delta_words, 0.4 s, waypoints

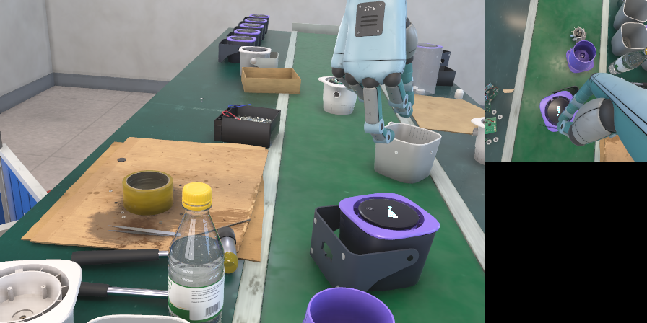R 227 178 637, 48 76 44, -34 62 -70, 14, tips 18 50 146, 20 61 149, 5 104 149, -12 51 67, -26 50 61. Camera 448, 2 40 92, 100 -5 0

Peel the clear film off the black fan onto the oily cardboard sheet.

R left 54 up 1 away 50 tipnear 3 ccw 7 close 14t508541476i508461475m500500500r500500500l501499501
